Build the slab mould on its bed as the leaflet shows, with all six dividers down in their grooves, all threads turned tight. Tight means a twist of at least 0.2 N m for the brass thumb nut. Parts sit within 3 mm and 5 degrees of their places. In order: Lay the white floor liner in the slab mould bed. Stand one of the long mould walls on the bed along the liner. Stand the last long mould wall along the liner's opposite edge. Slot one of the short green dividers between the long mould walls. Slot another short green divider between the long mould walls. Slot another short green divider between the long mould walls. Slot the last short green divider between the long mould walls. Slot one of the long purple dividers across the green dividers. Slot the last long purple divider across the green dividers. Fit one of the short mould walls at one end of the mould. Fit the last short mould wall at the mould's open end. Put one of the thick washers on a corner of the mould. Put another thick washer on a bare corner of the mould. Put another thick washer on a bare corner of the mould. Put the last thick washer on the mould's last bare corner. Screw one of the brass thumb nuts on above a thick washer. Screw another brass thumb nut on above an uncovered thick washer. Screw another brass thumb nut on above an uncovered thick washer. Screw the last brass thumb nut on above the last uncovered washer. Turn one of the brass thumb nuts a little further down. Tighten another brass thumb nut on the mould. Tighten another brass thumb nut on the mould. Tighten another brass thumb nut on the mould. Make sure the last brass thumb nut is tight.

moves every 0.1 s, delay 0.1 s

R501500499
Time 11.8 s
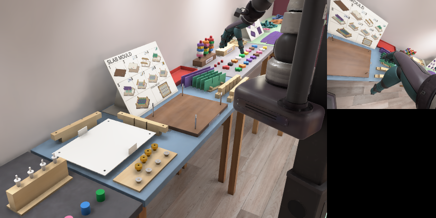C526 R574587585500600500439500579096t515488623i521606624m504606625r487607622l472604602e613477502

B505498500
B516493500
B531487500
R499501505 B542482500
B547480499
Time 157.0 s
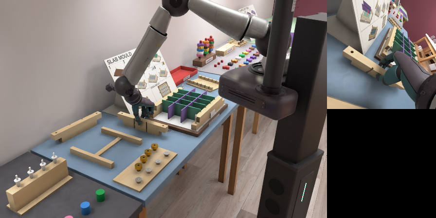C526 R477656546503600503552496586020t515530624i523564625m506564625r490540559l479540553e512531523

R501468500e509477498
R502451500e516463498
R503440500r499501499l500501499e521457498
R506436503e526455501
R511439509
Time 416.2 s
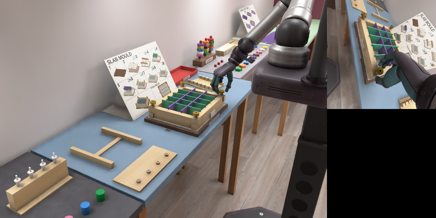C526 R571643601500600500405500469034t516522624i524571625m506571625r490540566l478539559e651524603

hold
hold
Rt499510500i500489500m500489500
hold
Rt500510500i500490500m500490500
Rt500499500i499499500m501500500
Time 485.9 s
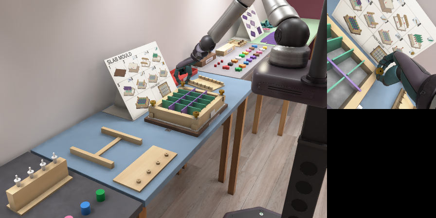C526 R525643628500600500404500526018t514530624i524562625m505562625r490542557l478541551e606522610

R501501499500521500500
R501500500500525500500
R501500501501527500500i497485494m501483492r499501500e523538511
R501500501501529500500
R502499501500528500500e503525506
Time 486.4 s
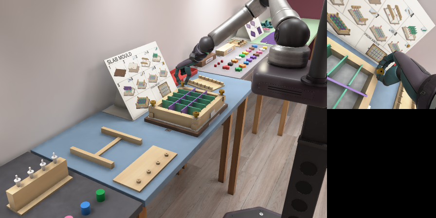C526 R525643627500600500420500560016t512531624i524559624m507564625r490542556l478542551e620539617

R502499501500520500500
Rt510533485i498488495
hold
Rt513533485m497480491
hold
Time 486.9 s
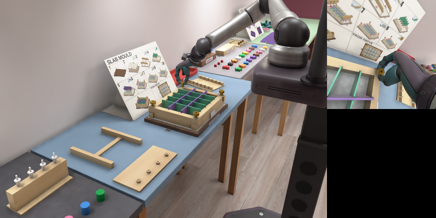C526 R525643627500600500431500572017t510531624i524559624m507566625r489543556l478542551e620543617

Rt511525491i497492497m497484494
Rt503509498i499497499m499494498
Rt499499500i500501500m501501500
Rt499497500i501503500m501503500
R503500502t499495500i500505500m501505500
Rt502483499i501517500m500516499r500499502l500499504
Rt504474500i499530500m499524499r500498506l500499503
Rt505479501i498529500m498517500r500499504l501498506
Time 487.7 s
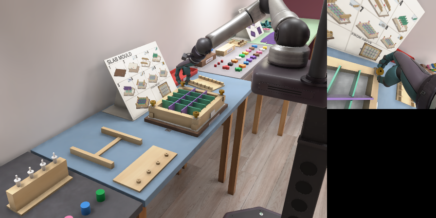C526 R525643628500600500432500573049t511515624i525576625m509582625r490541558l478541553e620543617

Ri498514500m498508500l501499503
Rt502497500i499501500r500500502
Rt501500500l500500502
hold
Rr500500502
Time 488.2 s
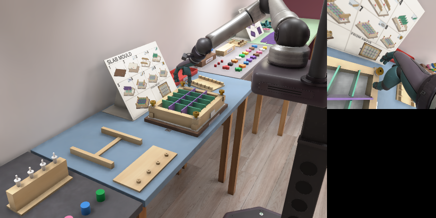C526 R525643628500600500432500573071t515504625i523590625m507590625r490541563l478539558e620543617

Rr500500502l501500502
R501497499
R501487499r500500502
R502473499
R506459496e510466490
R512450491r500499501e517460486
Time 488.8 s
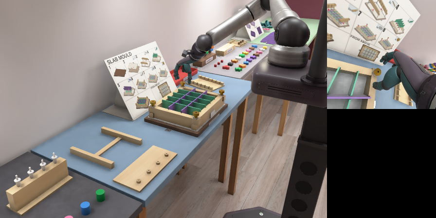C526 R526633627500600500432500573071t515504625i523589625m507590625r490541565l479539559e622536616

R521450485
R528455482500500500500
R529465481
R525474484
R515485489e515486488
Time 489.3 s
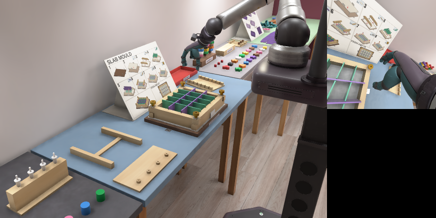C526 R536617621500600500432500573071t515504625i523589625m507590625r490540566l479539559e633519607

R507493495
hold
hold
R501500499
hold
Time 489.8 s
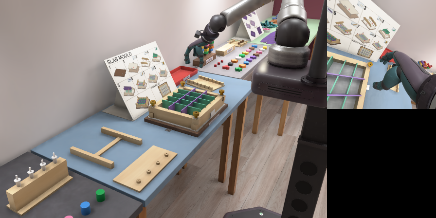C526 R538616620500600500432500573071t515504625i523589625m507590625r490540566l479539559e635518606

hold
hold
hold
hold
hold
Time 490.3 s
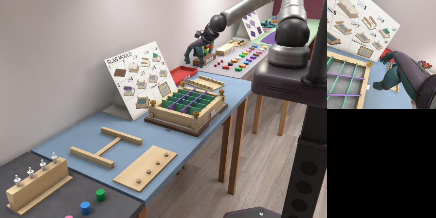C526 R538616620500600500432500573071t515504625i523589625m507590625r490540566l479539559e635518606

done
